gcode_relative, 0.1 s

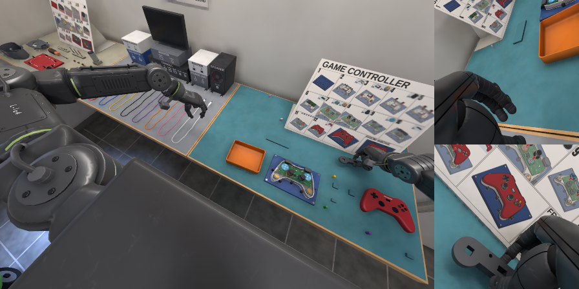R 592 -335 36, 3 0 -100, 99 12 3, 7, tips 13 25 104, 13 53 105, 5 37 56, -9 35 50, -18 34 45. L 430 303 122, 0 0 -100, -64 77 0, 25, tips 12 -20 105, 20 -58 105, 5 -58 105, -8 -34 55, -18 -33 50. Base. Head 29 59. Camera 114 33 566, 45 25 -86, 48 -88 0

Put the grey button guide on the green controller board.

T1 G91 G1 X-13.1 Y18.4 Z11.7 A0.0 B-0.1 C-1.0 S0.0
